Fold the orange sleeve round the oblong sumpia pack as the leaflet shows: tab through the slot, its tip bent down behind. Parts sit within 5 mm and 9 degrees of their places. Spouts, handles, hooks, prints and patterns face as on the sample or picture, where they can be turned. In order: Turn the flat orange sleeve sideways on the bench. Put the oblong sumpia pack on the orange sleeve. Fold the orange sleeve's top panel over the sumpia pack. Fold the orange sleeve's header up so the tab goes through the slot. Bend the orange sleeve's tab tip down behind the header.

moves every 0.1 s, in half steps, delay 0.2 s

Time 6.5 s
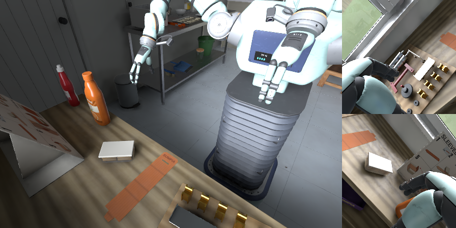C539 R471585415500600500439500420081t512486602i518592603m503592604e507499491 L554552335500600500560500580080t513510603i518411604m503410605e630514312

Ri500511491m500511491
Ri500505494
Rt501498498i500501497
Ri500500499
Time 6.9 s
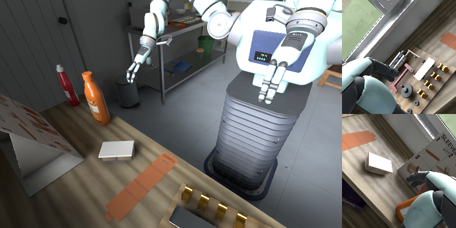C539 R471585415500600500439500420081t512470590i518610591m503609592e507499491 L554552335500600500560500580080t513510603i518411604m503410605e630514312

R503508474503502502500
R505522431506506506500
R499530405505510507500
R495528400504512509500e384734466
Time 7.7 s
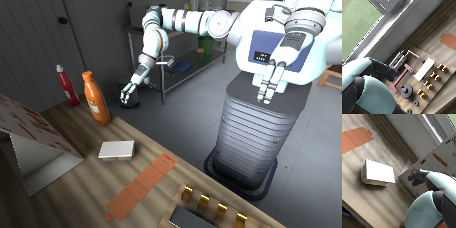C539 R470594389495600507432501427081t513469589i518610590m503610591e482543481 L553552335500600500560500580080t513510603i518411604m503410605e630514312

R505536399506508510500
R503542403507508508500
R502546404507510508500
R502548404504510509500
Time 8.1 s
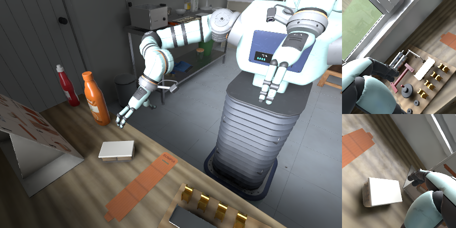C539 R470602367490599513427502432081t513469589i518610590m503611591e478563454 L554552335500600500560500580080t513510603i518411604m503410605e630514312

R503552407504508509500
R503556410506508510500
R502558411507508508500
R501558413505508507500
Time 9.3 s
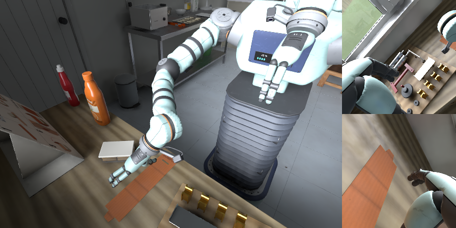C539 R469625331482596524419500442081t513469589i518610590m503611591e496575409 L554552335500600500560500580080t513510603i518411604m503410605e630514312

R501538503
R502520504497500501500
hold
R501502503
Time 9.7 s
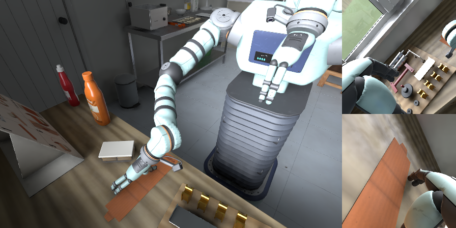C539 R469635330483596524419500442081t512468589i518611589m503611591e499578408 L554552335500600500560500580080t513510603i518411604m503410605e630514312

hold
hold
R500502512499490502500t502501500i501498501
R501502526499474502500
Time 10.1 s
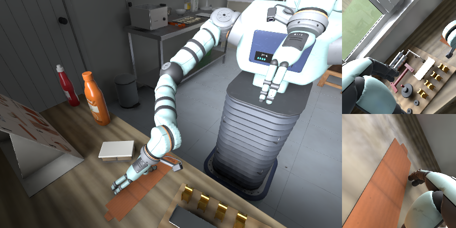C539 R469635330483596523419500442081t511468589i517611589m503611591e499578408 L554552335500600500560500580080t513510603i518411604m503410605e630514312

R501502535499464502500t502501500e458498557
R500502537499462502500i501498502
R500504539499462502500
R501504538500460500500t501501501
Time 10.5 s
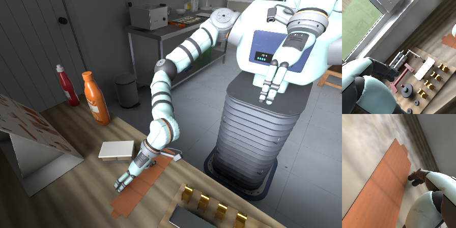C539 R469635335478596519431499427081t514468588i518610589m503611591e494578416 L554552335500600500560500580080t513510603i518411604m503410605e630514312

R501504538500460500500
R504504537499460502500t500501501
R504504537499460502500
R505504535500460500500t499501502i501497502
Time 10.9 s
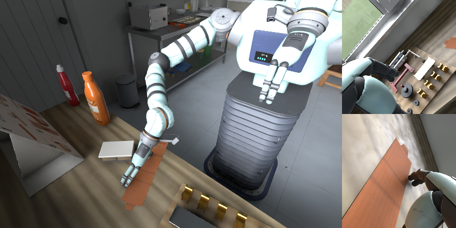C539 R469635342474596513455500411081t515468588i518611589m503611591e486576428 L554552335500600500560500580080t513510603i518411604m503410605e630514312

R508504534500460500500
R511504534497460501500t499501502
R512504532497460501500t498501502
R513504530500460500500i501497502
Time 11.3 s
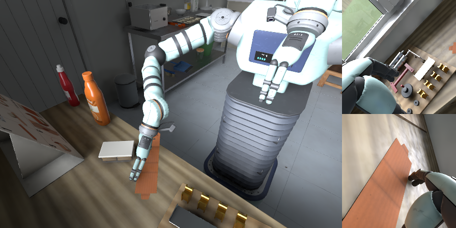C539 R471635348471596505483500402081t514469589i517611589m503611591e482573439 L554552335500600500560500580080t513510603i518411604m503410605e630514312

R515504527500460500500
R517504526498460499500
R521504524498460499500
R526504519498460499500t502500500i502498502
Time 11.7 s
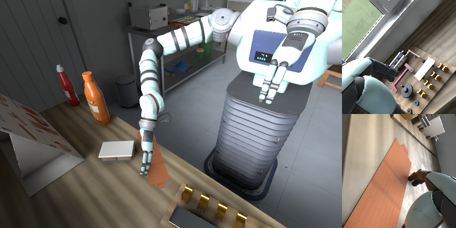C539 R474635353470595496512500401081t511469590i517610590m503611591e479568446 L554552335500600500560500580080t513510603i518411604m503410605e630514312

R532504512498460499500i503498502
R539504504500460500500t503500500
R546504492500464500500t504500500e499490474
R553504480501468498500t504500500
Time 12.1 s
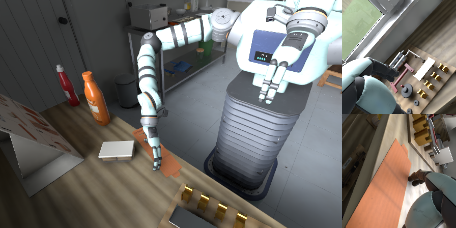C539 R479635356473595487540499408081t510469589i517610590m503611591e478562448 L554552335500600500560500580080t513510603i518411604m503410605e630514312

R553504472501476498500t505500500i504498502
R544504472500484500500
R530504480i505498502
R517504491500496500500
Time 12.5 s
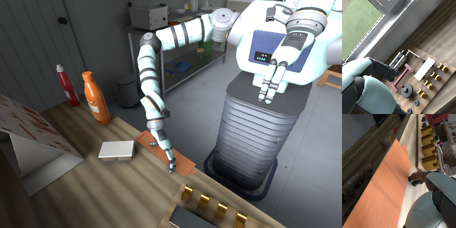C539 R489635351476595482558499418081t512469588i516610590m503611591e478561443 L554552335500600500560500580080t513510603i518411604m503410605e630514312

Rt503501501
hold
Ri504499501
hold
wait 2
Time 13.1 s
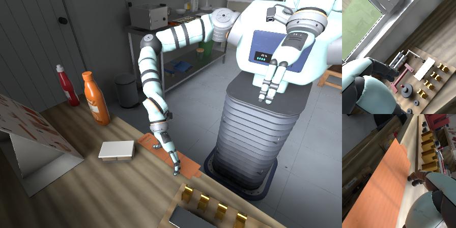C539 R492635349477595481560499420081t514469588i518610590m503611591e478562440 L554552335500600500560500580080t513510603i518411604m503410605e630514312

Ri504499500
Rt502501502
hold
Rt501501502i503499501
hold
Ri502499501
hold
R503498502
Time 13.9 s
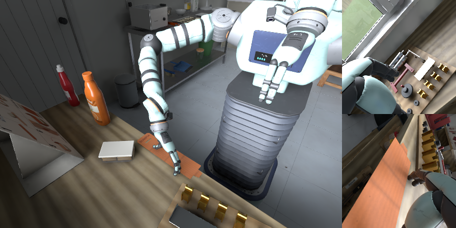C539 R492635349476595482559500420081t513469589i519610589m503611591e478562440 L554552335500600500560500580080t513510603i518411604m503410605e630514312

R503474502
R502450501i501499501
R496434502499502497500t500500499i498500500
R485436505502508497500t499499499
R461446508502518492500
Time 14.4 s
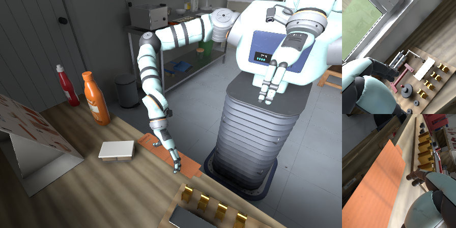C539 R491630349476595482560499420081t514469590i521609590m503611591e478559441 L554552335500600500560500580080t513510603i518411604m503410605e630514312

R439458509505526487500
R428472509506528485500i499501500
R425482510505528487500
R426484513505530487500
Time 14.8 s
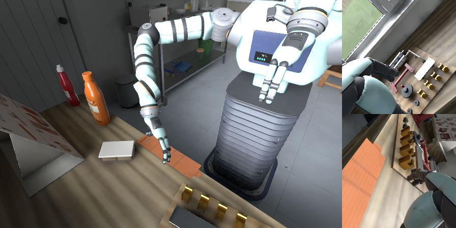C539 R483618351480597487549498413081t513469589i518609590m503611591e476552445 L554552335500600500560500580080t513510603i518411604m503410605e630514312

R426484513505530487500
R427484511505530487500
R427484511505530487500e502498485
R427486511505530487500e501498478
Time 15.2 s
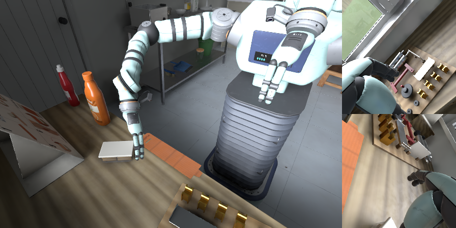C539 R466615353489599494528497404081t513469589i518610590m503611591e476551446 L554552335500600500560500580080t513510603i518411604m503410605e630514312

R437488510504528489500
R465490505
R492492502500504500500
hold
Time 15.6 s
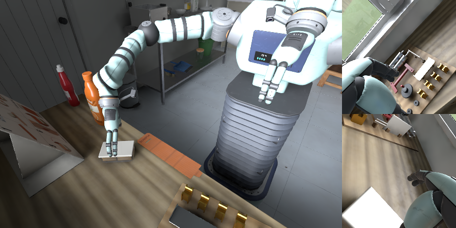C539 R451613356500600499506499400081t513469589i518610590m503611591e476551444 L554552335500600500560500580080t513510603i518411604m503410605e630514312

R504498500
hold
R503504499t500504503i500494504m500496503
R503520499t500509507i500489508m500491507
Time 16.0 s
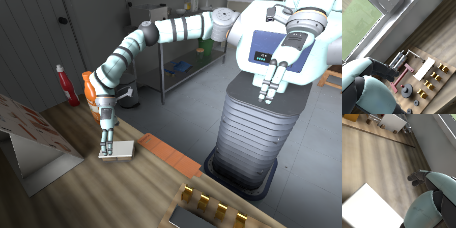C539 R449613356500600499504499400081t513469589i518610590m503611591e476551443 L554552335500600500560500580080t513510603i518411604m503410605e630514312

R502536501t500511509i500487510m500489509
R502542501502500501500t500509506i500488508m500489508
R503538502t500506504i500488507m500488508
R503534502t500504502i500492504m500490506
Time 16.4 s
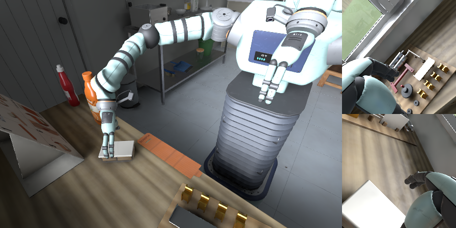C539 R449618355500600499505499400081t513475595i518601597m503603597e477554442 L554552335500600500560500580080t513510603i518411604m503410605e630514312

R504528500t500505503i500495503m500495503
R502514501t500505503m500496501
Rt500507504m500498501
Rt500502500i500495502m500496501
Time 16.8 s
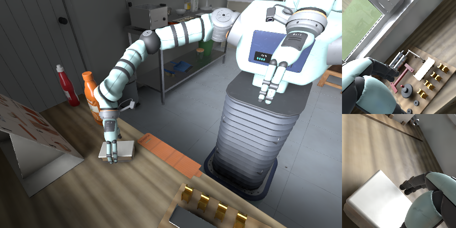C539 R449626355500600500505500400081t513483600i517591603m503591605e478559441 L554552335500600500560500580080t513510603i518411604m503410605e630514312

Rt500498498i500499500m500500501
Rt500502501
Rm500501500
R504492500
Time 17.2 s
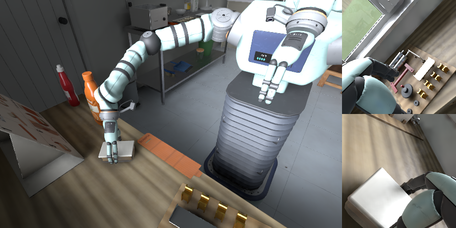C539 R449627356500600500505500400081t513486601i517587605m503589606e478559440 L554552335500600500560500580080t513510603i518411604m503410605e630514312

R506492501
hold
hold
hold
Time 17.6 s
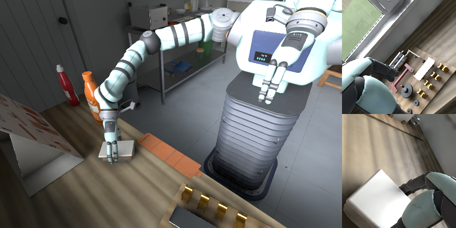C539 R449626355500600500505500400081t513489603i517585605m503589606e478559441 L554552335500600500560500580080t513510603i518411604m503410605e630514312

Rt500504501i500498500m500496500
Rt500505501i500497500m500495500
Rt500504501i500498500
Ri501505499m500496500
Ri501507498m500496499
Rm500496500
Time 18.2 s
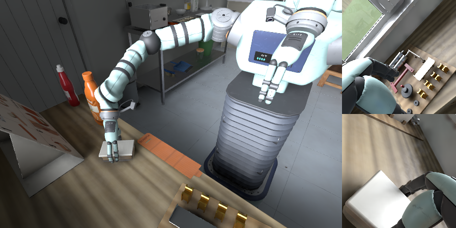C539 R449626356500600500505500400078t513493604i517581607m503586606e478559441 L554552335500600500560500580080t513510603i518411604m503410605e630514312

Rm500495500
Rm500495500
Rm500495500
Rm500495500
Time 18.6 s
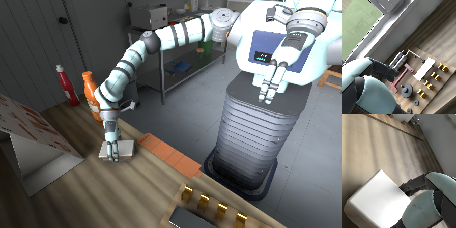C539 R449626356500600500505500400076t513494604i518585605m504580605e478559441 L554552335500600500560500580080t513510603i518411604m503410605e630514312

Rt500503501i500501500m500499500
Rt500510502i500496501m500498500
Rt500518502i499491502m500496500
Rt500520502i499489503m500493500
Rt500516501m500491499
Ri500491502m500489499
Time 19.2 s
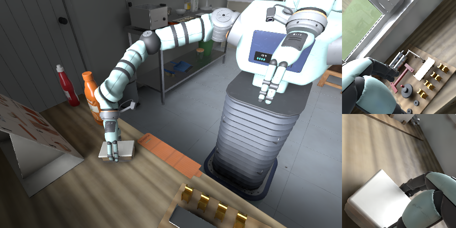C539 R449626356500600500505500400070t513498605i518582606m503578605e478559441 L554552335500600500560500580080t513510603i518411604m503410605e630514312

Rm500490499
Rt499516501i500492501m500492499
hold
hold
hold
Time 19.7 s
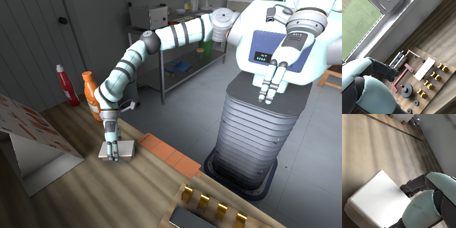C539 R450626355500600500505500400069t513498605i517581607m503577605e478559441 L554552335500600500560500580080t513510603i518411604m503410605e630514312

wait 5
R503468502
R510444503500496500500
R529444505500484500500
R552458506500472500500e497480510
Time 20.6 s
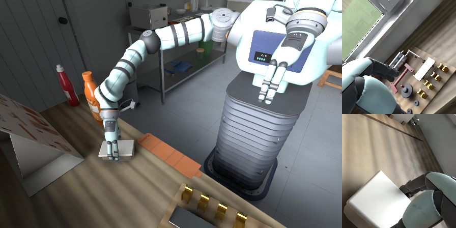C539 R450624356500600500505500400069t512497605i518581607m503576605e477557441 L554552335500600500560500580080t513510603i518411604m503410605e630514312

R563476506500466500500e499488506
R563488506500464500500
R565494507501464498500
R564498509501464498500
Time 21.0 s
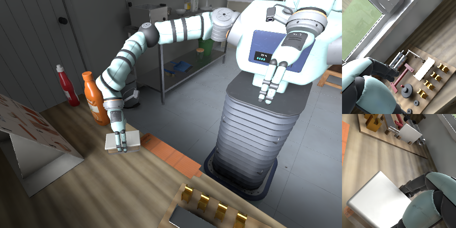C539 R459616357499600500522500403069t512497605i518581607m503576605e476552445 L554552335500600500560500580080t513510603i518411604m503410605e630514312

R565498507500464500500
R565500507500464500500
R565504507500462500500t502518502i499494501m501494500
R565506507501462498500
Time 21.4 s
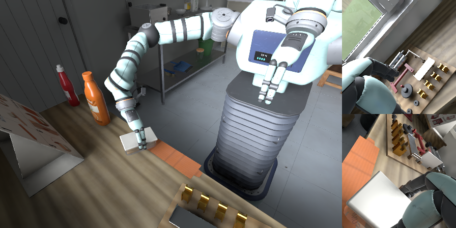C539 R472615358499600500548500412069t512497605i518581607m503576605e477553446 L554552335500600500560500580080t513510603i518411604m503410605e630514312

R565510507501464498500
R560510509500468500500
R538504506500480500500
hold
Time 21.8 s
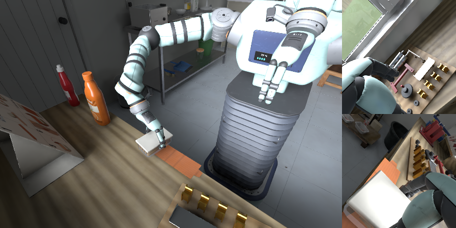C539 R486618360500600500570500429069t513497605i517581607m504576605e477556445 L554552335500600500560500580080t513510603i518411604m503410605e630514312

hold
hold
R504516500
R507534500e503518486
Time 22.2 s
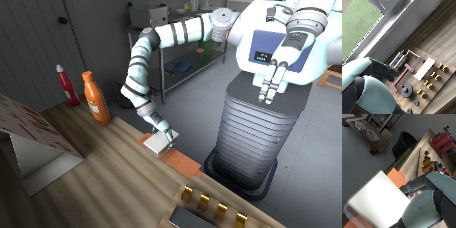C539 R490619360500600500576500436069t513497605i517581607m504576605e477557444 L554552335500600500560500580080t513510603i518411604m503410605e630514312

R504532500
R503518499
R503508502
Rt500517501i500494501
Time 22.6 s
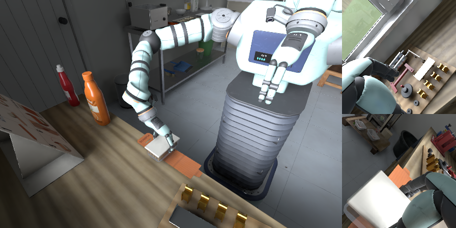C539 R491625360500600500576500435069t513497605i517581607m504576605e478560443 L554552335500600500560500580080t513510603i518411604m503410605e630514312

hold
hold
Rt500513502i500496501m500495500
R502498501t500504501i500499500m500498500
Rt500499500i500501500m500501500
